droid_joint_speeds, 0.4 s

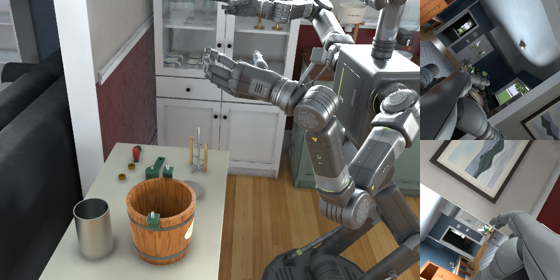R joints 5 107 20 135 -154 58 1, 456 -329 672, 89 45 12, 45 -89 1, 96, tips 15 -12 123, 23 106 124, 6 106 125, -10 40 70, -21 38 63. L joints 52 37 13 100 83 -65 72, 503 301 679, 25 -96 16, -96 -27 -11, 96, tips 15 12 123, 21 -106 124, 4 -106 125, -13 -107 122, -28 -104 102. Torso joints 336. Base. Camera 643 1161 964, -10 -86 -50, -100 9 4

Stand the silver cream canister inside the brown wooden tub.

[-0.06, 0.07, 0.04, 0.00, -0.01, 0.01, 0.07, 0.00, 0.000, 0.000, 0.000, 0.000, 0.000, 0.000, 0.000, 0.000, 0.000, -0.001, 0.002, -0.007, -0.001, 0.000, -0.005, -0.01, 0.00, 0.02, -0.04, 0.03, -0.01, -0.04, 0.00, 0.000, 0.000, 0.000, 0.000, 0.000, 0.000, 0.000, 0.000, 0.000, 0.000, 0.000, 0.000, 0.000, 0.000, 0.000, 0.000, 0.057, 0.110, 0.000]
